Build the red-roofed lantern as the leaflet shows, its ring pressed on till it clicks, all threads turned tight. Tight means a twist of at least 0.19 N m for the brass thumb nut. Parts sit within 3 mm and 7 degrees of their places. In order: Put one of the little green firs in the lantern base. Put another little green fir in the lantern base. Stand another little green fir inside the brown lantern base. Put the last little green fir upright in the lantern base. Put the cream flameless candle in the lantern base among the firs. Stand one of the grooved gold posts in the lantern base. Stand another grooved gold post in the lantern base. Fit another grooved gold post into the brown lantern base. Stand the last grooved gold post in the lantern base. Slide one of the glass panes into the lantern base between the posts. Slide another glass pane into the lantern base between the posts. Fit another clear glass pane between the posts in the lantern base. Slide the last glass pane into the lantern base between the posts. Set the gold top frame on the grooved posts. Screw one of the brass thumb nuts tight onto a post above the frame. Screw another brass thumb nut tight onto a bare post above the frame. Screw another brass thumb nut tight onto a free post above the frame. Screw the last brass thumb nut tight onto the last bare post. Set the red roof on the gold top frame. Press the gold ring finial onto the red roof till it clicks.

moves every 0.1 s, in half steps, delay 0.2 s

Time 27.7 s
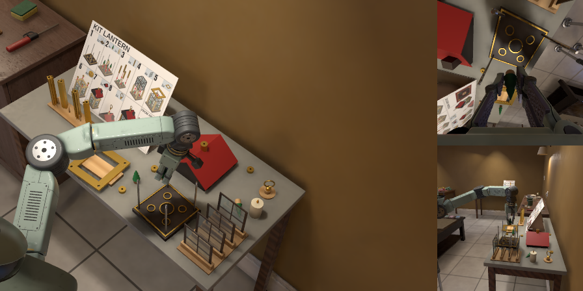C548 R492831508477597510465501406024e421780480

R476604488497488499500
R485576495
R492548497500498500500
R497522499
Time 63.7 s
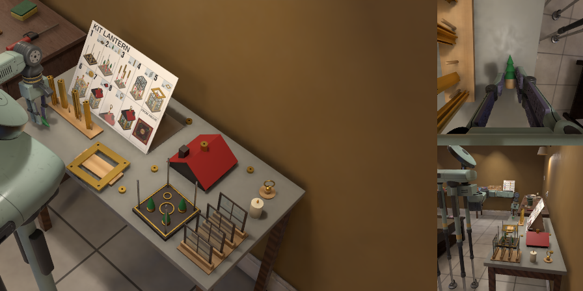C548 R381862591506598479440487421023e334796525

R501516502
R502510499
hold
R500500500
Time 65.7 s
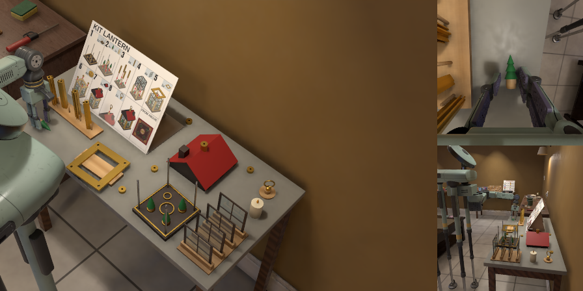C548 R381867591506598479440487421040e334799525

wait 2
R500486500
R500472500503500501500
R500464500507500508500
R503468497512502515509
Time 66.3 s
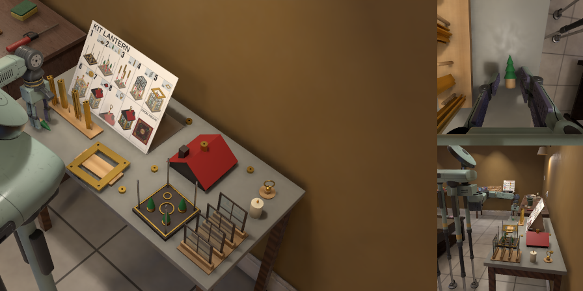C548 R381866591506598479440487421040e334799525

R505474496519504521500
R505478496523502526500
R503482497523502526500
R505484496523502526500
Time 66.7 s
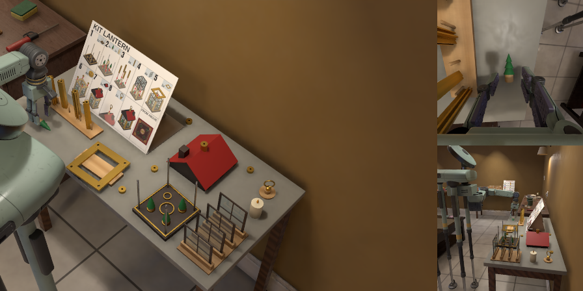C548 R381860591494599490440488421048e334792523

R505486496523502527500
R505486496522504528500
R505486496521504526500e508484505
R505484496523502526500e505500509
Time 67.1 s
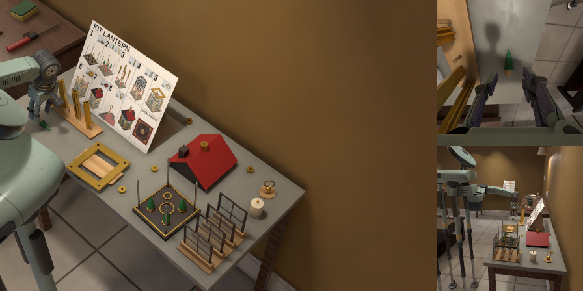C548 R382856590475597507441491420049e335783521

R505486496523502526500e509498512
R503488497521502526500
R503494497518502523500
R503500497514502518500
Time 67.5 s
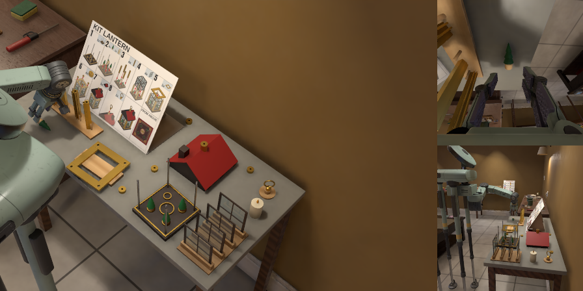C548 R383853589459588522441493419049e337781523

R502510499509502512500
R502516499
hold
R500506500
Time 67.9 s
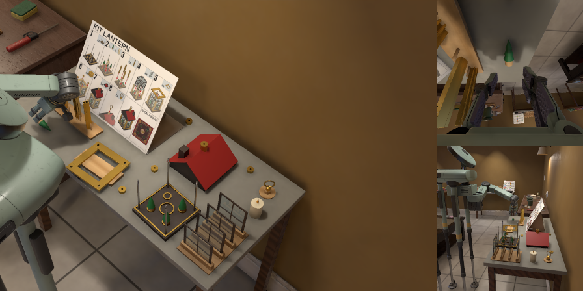C548 R384854589449581530441493420049e341778526

hold
R500500500
hold
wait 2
R498518501500500500488
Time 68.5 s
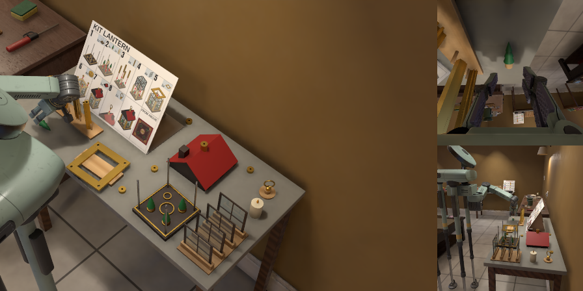C548 R384855589449581530441493420049e341779526

R498536501
R500548500
R503546501
R500536500
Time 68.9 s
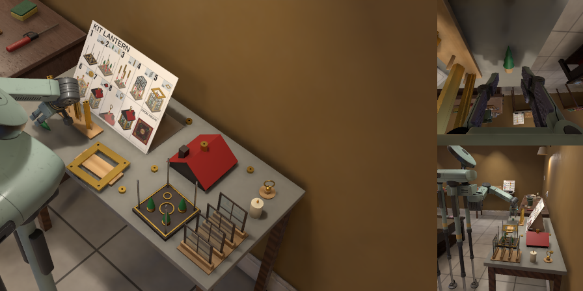C548 R383860589449581530441493420040e341780527

R500522500
R500510500
R500504500
hold
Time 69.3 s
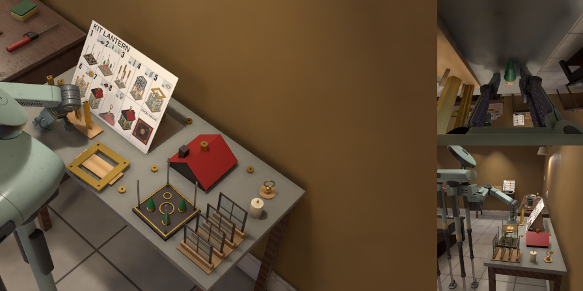C548 R384866589449581530441493420037e341784529

R500500500500500500484
hold
hold
hold
hold
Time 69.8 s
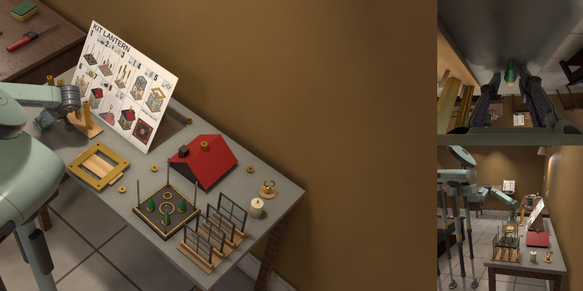C548 R383867589449581530441493420033e341784530

hold
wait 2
R500488500
R500476500
R501474497498500494500
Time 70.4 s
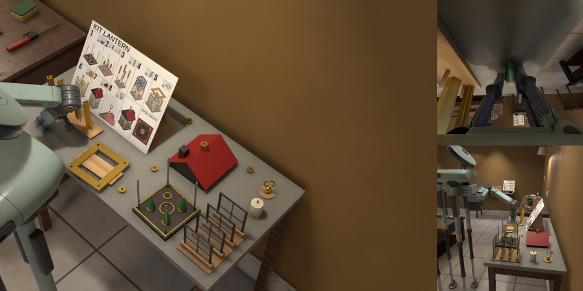C548 R384867589449581530441493420022e341784530

R502480495494498485500
R502486495492496475500
R504490494490496469500
R506494493488496468500e465528464
